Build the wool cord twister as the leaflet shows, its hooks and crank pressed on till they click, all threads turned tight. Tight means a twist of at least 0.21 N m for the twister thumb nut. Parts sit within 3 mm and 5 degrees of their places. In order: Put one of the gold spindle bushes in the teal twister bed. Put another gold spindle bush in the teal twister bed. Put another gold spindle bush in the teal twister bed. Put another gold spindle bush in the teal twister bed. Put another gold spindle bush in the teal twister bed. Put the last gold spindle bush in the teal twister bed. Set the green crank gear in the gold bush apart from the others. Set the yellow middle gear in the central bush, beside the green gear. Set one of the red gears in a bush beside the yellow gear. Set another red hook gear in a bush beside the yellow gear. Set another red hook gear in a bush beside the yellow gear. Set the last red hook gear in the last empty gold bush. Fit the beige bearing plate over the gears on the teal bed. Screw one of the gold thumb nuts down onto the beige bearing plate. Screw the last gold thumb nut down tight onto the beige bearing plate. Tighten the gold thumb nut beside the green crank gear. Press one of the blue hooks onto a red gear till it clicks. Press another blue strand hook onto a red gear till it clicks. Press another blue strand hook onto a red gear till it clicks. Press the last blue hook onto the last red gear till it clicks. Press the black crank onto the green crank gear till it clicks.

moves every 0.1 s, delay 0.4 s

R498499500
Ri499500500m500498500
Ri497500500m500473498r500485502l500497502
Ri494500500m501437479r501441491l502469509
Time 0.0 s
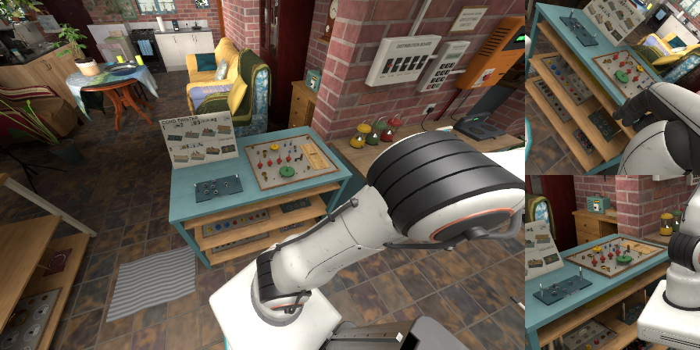C547 R618623315499600500438499578136t521485675i530648677m506649678r482650673l460647646e544534281 E462547

Ri493500499m502422446r502416458l509424494
Rm503444439r503429424l511413455
Rm502476456r501467433l506445432
Rm501495483r501494464l502484451
R499500501m500498491l501501481
Rm500500493r501500498l501502495
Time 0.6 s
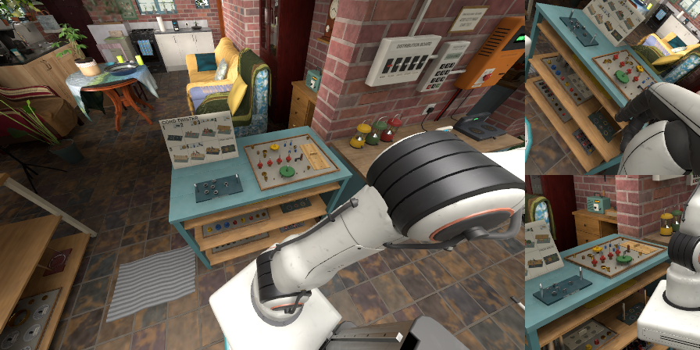C547 R618623315499600500438500578100t521484675i523644678m508567629r484563631l468571639e544534281 E462547

Rl500502495 B500497500
Rl500501496 B500490500
B500480500
B500469500
B500460500
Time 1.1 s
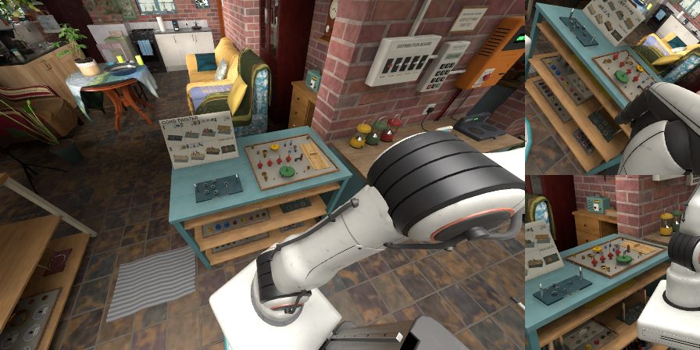C547 R619624315499600500438499578097t521484675i522643678m509562606r486557594l470556587e544534281 E462547

B500452500
B500446500
B500440500
B500436500
B499435500
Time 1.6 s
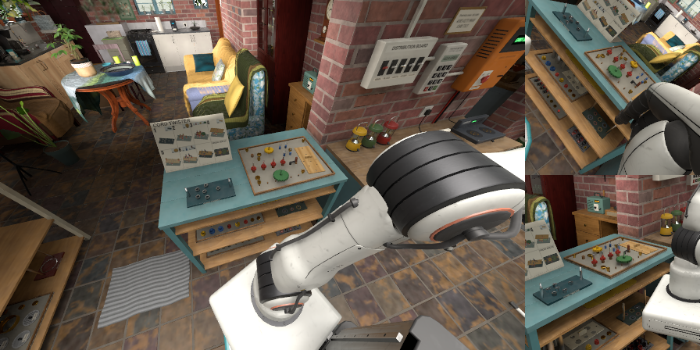C547 R628629320500600500438499578097t521484675i522643678m509562605r486557594l469556585e554539286 E462547

R498499500 B499433500
B500433500
B500436500
B500441500
B500445500
